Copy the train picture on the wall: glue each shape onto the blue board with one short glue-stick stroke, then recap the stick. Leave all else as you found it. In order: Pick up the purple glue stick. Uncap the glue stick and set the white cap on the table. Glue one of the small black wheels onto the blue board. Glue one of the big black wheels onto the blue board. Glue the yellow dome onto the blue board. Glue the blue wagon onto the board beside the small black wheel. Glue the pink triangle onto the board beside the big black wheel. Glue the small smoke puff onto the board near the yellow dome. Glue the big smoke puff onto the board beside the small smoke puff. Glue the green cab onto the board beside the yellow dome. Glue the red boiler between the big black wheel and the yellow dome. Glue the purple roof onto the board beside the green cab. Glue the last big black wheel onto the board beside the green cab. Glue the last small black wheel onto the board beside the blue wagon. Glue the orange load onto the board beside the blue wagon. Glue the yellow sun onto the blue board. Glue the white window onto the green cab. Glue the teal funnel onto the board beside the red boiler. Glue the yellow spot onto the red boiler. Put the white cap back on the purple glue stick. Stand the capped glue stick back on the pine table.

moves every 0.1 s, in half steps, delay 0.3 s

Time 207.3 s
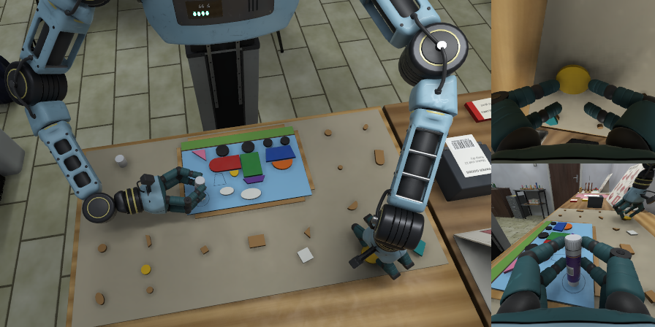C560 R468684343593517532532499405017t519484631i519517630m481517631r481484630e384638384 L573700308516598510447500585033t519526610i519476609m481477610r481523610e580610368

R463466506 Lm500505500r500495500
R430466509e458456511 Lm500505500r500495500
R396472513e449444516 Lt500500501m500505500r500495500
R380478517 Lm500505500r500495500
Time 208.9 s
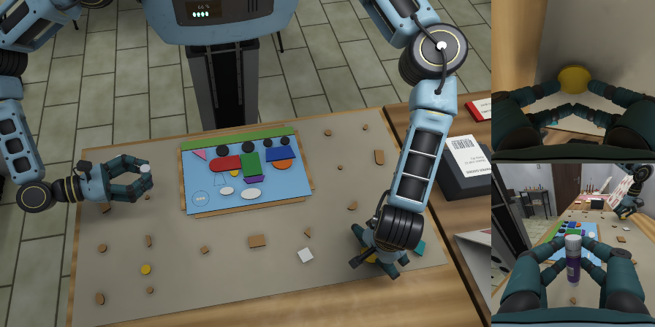C560 R438674346593517532532499405017t519484631i519517630m481517631r481484630e369621389 L572700308516598510447500585030t519525609i519478608m481493608r481507608e580610368

L499482504
L493470505
L467456515
L437450526500498500500
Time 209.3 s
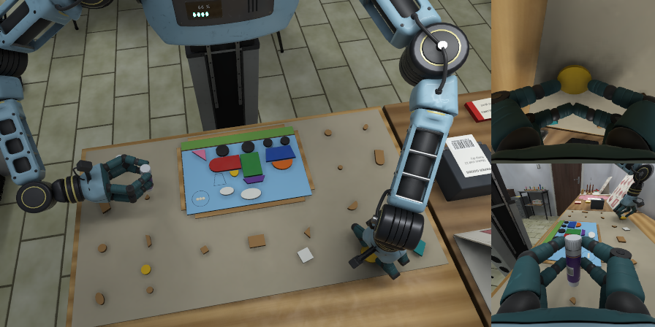C560 R439674346593517532532499405017t519484631i519517630m481517631r481484630e369621389 L573700308516598510447500585030t519525609i519478609m481494608r481506608e580610368

L402458539500496500500
L377472549e486484486
L361486554502496500500e471492479
L357494556502494500500e458498473
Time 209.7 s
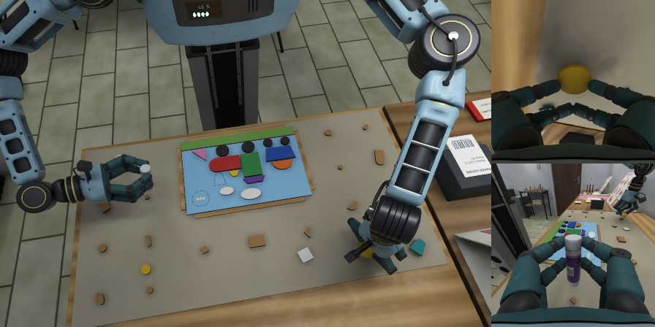C560 R439674346593517532532499405017t519484631i519517630m481517631r481484630e369621389 L568693310516598510447500585030t519525609i519478609m481494608r481506608e584606369

L357498556502494502500
L359498556500494502500
L363498555500494502500
L368498553
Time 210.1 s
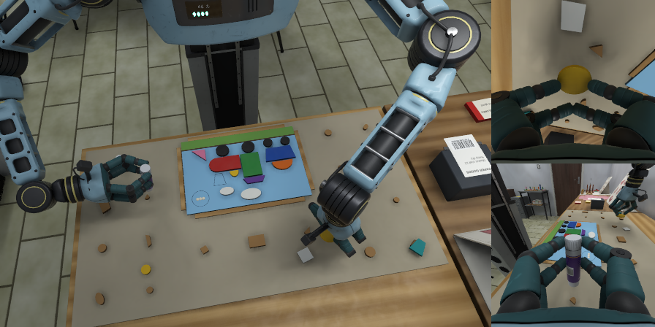C560 R439674346593517532533499405017t519484631i519517630m481517631r481484630e370621389 L545690318516598510445500583030t519525609i519478609m481494608r481506608e580603366

L366500553502496502500
L364500553502494502500
L361500554
L359502554500494500500
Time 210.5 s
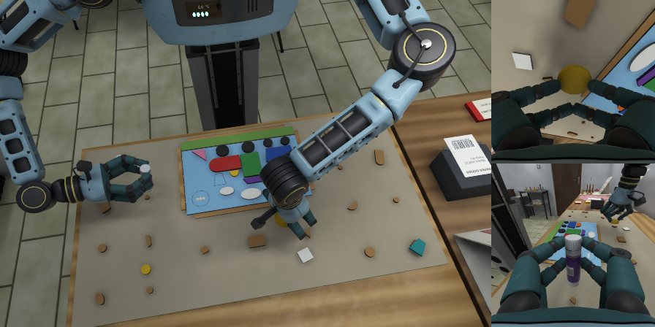C560 R438674346593517532533499405017t519484631i519517630m481517631r481484630e369621389 L520689328516598511442500582030t519525609i519478609m481494608r481506608e570605361

L359510556
L365520555500494502500
L387526546
L415524535
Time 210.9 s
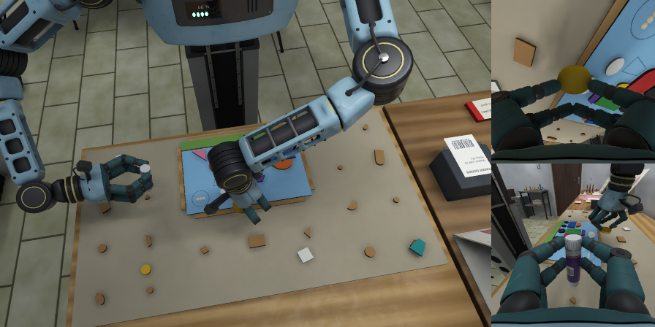C560 R438674346593517532533499405017t519484631i519517630m481517631r481484630e369621389 L495690337515598512440500580030t519525609i519478609m481494608r481506608e553609358

L452516519498498502500
hold
L497502504
hold
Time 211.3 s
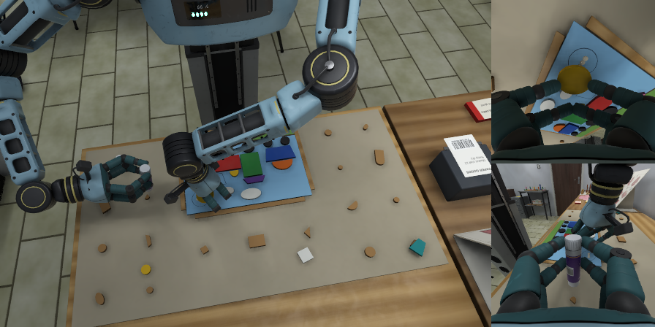C560 R438674346593517532533499405017t519484631i519517630m481517631r481484630e369621389 L474694345515598513437499578030t519525609i519478609m481494608r481506608e534614360

hold
hold
hold
hold
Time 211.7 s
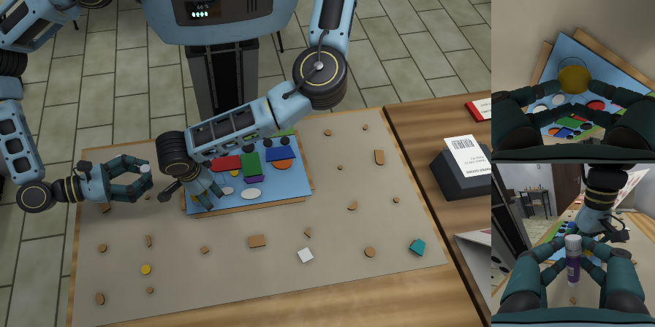C560 R439674346593517532532499405017t519484631i519517630m481517631r481484630e369621389 L471695346515598512437500578030t519525609i519478609m481494608r481506608e532614361

R504498503 L504500501
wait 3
L504508501
L506516499
L506522499
